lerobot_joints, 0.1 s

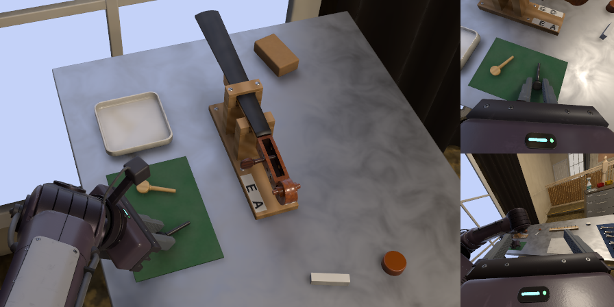R joints 34 40 0 132 -64 16 -84, 412 -39 390, 22 97 -8, 95 -23 -23, 110. L joints 95 -11 125 138 27 -47 61, 219 533 20, 21 58 -79, 94 -33 0, 21. Torso joints 708. Camera 537 186 832, -32 52 -80, 81 58 6
{"right_j1.pos": 34.2, "right_j2.pos": 40.2, "right_j3.pos": 0.2, "right_j4.pos": 131.6, "right_j5.pos": -64.4, "right_j6.pos": 15.9, "right_j7.pos": -84.3, "right_grip.pos": 100, "left_j1.pos": 95.4, "left_j2.pos": -10.9, "left_j3.pos": 125.3, "left_j4.pos": 138.4, "left_j5.pos": 26.7, "left_j6.pos": -46.5, "left_j7.pos": 60.6, "left_grip.pos": 19, "t1.pos": 708.2}

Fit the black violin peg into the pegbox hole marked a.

{"right_j1.pos": 34.2, "right_j2.pos": 40.2, "right_j3.pos": 0.2, "right_j4.pos": 131.6, "right_j5.pos": -64.4, "right_j6.pos": 15.9, "right_j7.pos": -84.3, "right_grip.pos": 100, "left_j1.pos": 96.1, "left_j2.pos": -10.0, "left_j3.pos": 121.3, "left_j4.pos": 139.3, "left_j5.pos": 33.5, "left_j6.pos": -46.4, "left_j7.pos": 53.2, "left_grip.pos": 0, "t1.pos": 708.3}
